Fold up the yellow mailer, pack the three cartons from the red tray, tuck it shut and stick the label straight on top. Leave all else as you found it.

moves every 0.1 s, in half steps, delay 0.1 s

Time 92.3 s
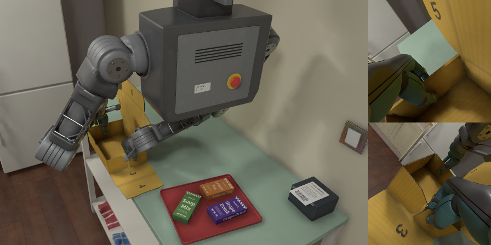C532 R457708496508597524435487575000t510540623i521552626m505552624r487550623e538656527 L420709547509600500535497406007t515464625i521440626m504443626r487447622e413651434

Lt506459474i498527487m501515493r501507497
Lm501514493r501508496
L503506497506500502500t505461476
L504508495511498505500
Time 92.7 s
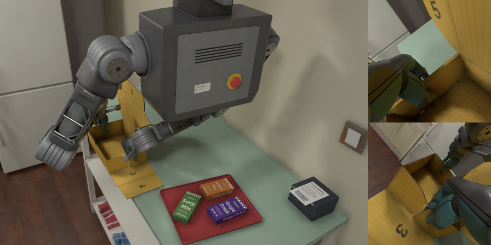C532 R457708496508597524435487575000t510540623i521552626m505552624r487550623e538656527 L420710547509600501535498406002t516461624i522442625m503445625r487448621e414651433

L504510495515498506500
L504514495516500504500
L505516493516500504500
L505518493513500505500
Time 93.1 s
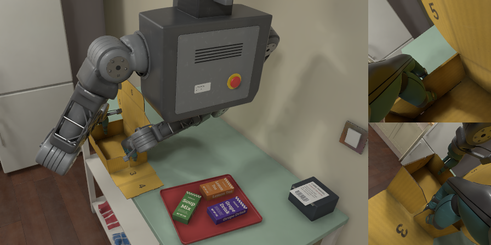C532 R457708496508597524435487575000t510540623i521552626m505552624r487550623e538656527 L420710547505599511534509407002t516461623i522442625m503445624r487448621e416652428

L504518495507498503500
hold
L503518497
Lm502512494r502506498
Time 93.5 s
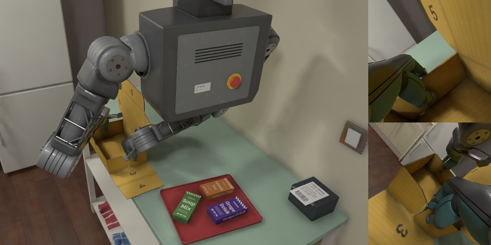C532 R457708496508597524435487575000t510540623i521552626m505552624r487550623e538656527 L420710546503599516535514407002t516461623i522442625m503445625r487448621e417652426

hold
hold
R509522504
R509514506
R506506507
